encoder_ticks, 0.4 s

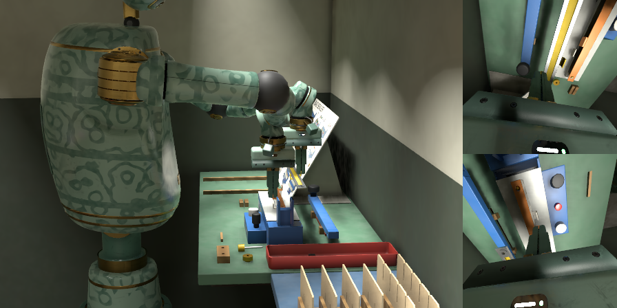R joints 89 -4 -109 82 -118 85 -26, 394 80 927, 0 0 -100, -100 1 0, 1. L joints 56 38 -53 93 104 -125 -3, 491 239 950, 0 0 -100, -100 0 0, 1. Torso joints 391. Base. Camera 209 -1718 1425, 4 98 -21, 100 -5 -1
3059,2000,811,2985,708,3010,1752,1,2682,2477,1440,3109,3232,622,2010,1,391,0,0,2048

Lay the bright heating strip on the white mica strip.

3038,1994,801,2967,699,2994,1753,0,2682,2477,1440,3108,3232,622,2009,0,391,0,0,2048
